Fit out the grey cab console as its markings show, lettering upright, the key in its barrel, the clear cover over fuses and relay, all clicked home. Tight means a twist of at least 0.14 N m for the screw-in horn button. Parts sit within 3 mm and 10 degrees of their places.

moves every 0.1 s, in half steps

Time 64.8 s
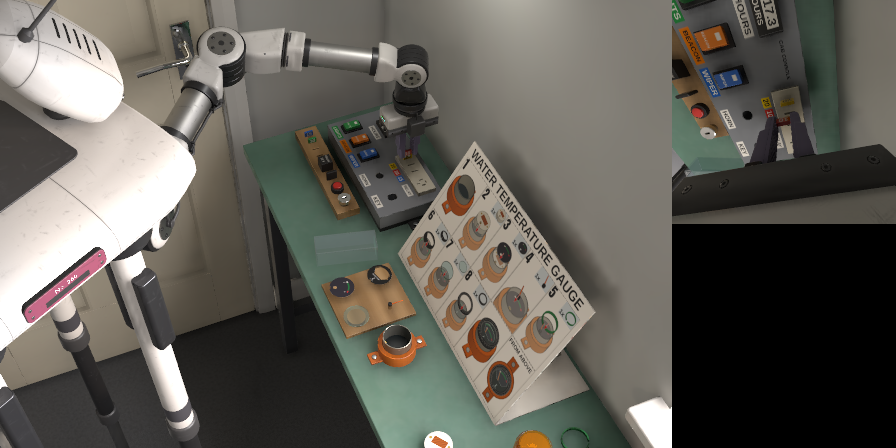C550 R528859602499600500593501536018e438789599

R511520498
hold
hold
R500498500
hold
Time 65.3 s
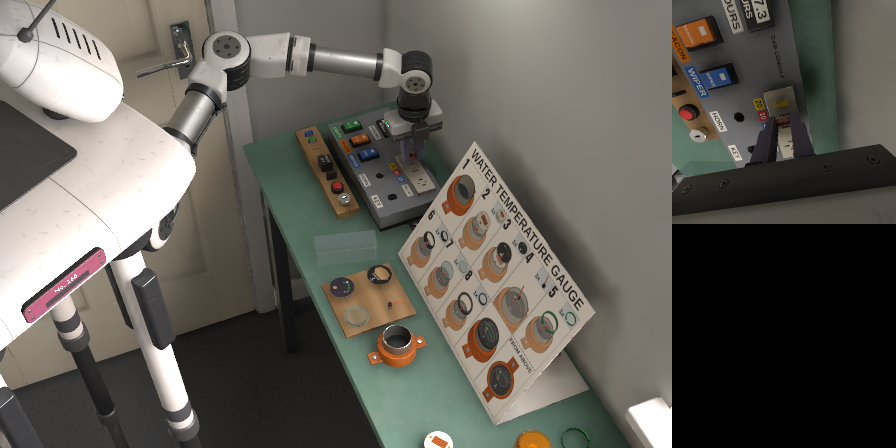C550 R529862602500600500593500536018e439790599

hold
R500504500
R500508500499500497500
R501510498
R500508500
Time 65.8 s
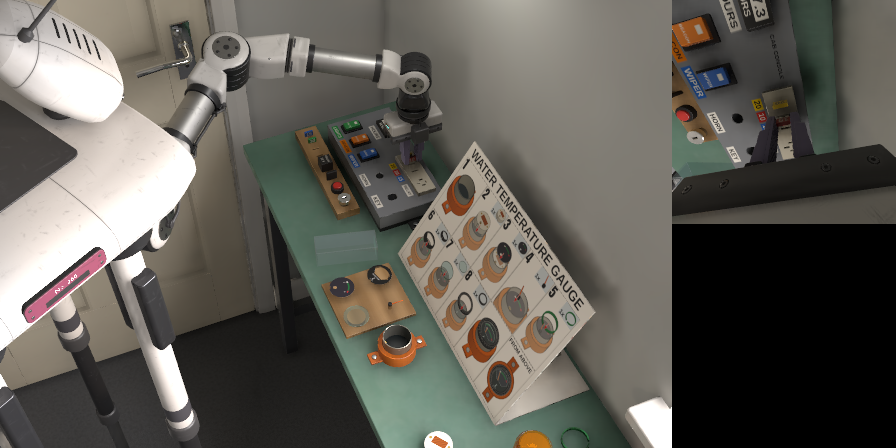C550 R529863602501600500593499536018e439791599

R500508500
R500510500
hold
hold
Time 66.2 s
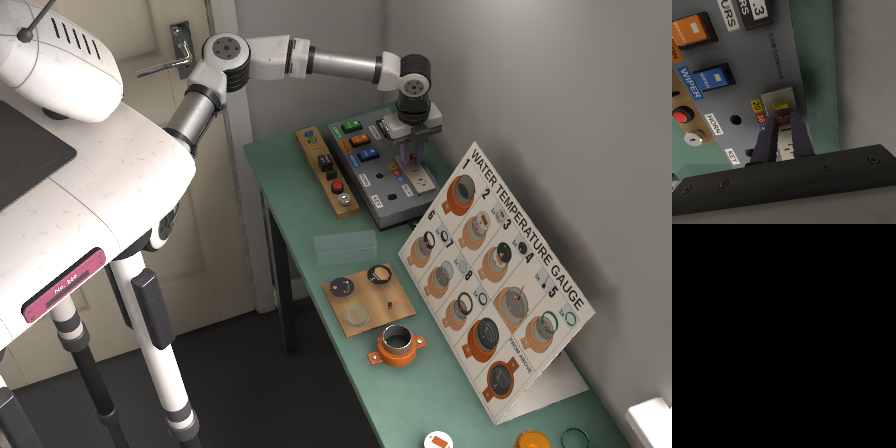C550 R529864602501600500593499536018e439792599

hold
R500510500
R500516500
R500522500
R500528500
R500534500
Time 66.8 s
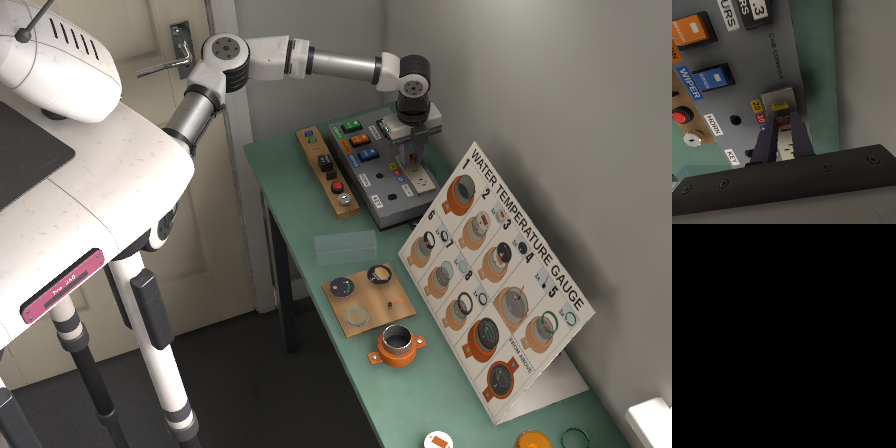C550 R529865602501600500593499536018e439792599

R500536500
hold
hold
R500516500
